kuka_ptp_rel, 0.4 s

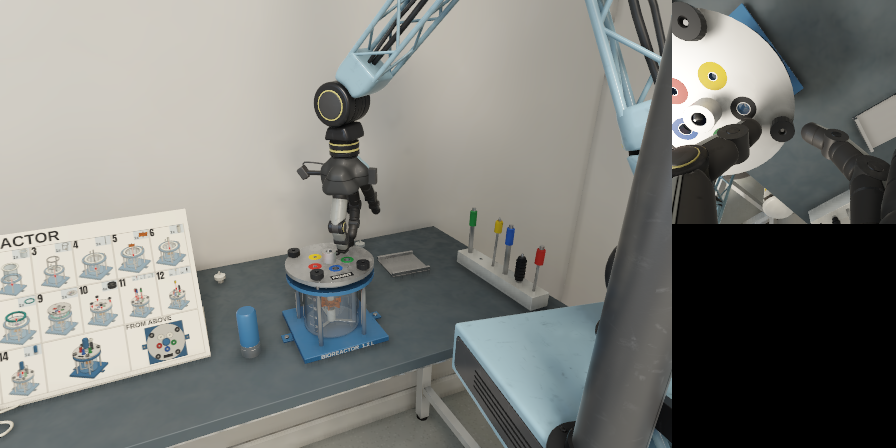R joints -20 18 19 117 -12 45 76, 519 313 188, 5 -2 -100, 87 -50 5, 39, tips 0 -35 177, 30 119 162, 0 28 178, -30 124 157. Torso joints 453. Base. Camera -278 473 535, 92 -15 -37, -18 -98 -4

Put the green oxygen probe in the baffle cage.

PTP_REL {A1 1.32, A2 -2.47, A3 0.37, A4 -1.19, A5 1.82, A6 3.46, A7 -2.35}
GRIP(23.6)
SET_thumb({thumb_x 0.0, thumb_y 8.2, thumb_z -2.6})
SET_index({index_x 0.0, index_y -1.6, index_z 2.3})
SET_middle({middle_x 0.0, middle_y -10.0, middle_z -2.1})
SET_ring({ring_x 0.0, ring_y -4.3, ring_z 3.3})
